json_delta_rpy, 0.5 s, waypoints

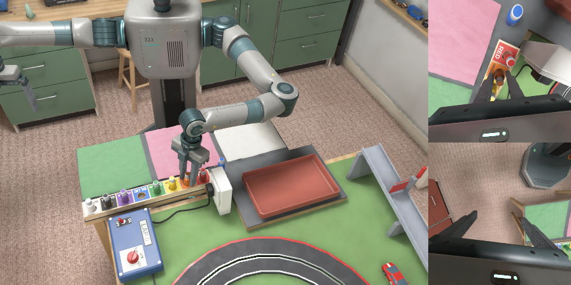R 449 -502 232, 0 0 -100, 0 100 0, 128. L 635 88 52, 10 -9 -99, 66 75 0, 35. Camera 1424 136 1130, -66 4 -75, 4 100 1

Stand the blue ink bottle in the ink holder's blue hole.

{"right": {"position": {"x": 0.1, "y": 0.1, "z": 0.0}, "rotation": {"roll": -0.1, "pitch": -0.1, "yaw": 0.0}}, "left": {"position": {"x": -5.8, "y": 10.3, "z": 73.4}, "rotation": {"roll": 0.0, "pitch": -0.1, "yaw": 0.0}}}
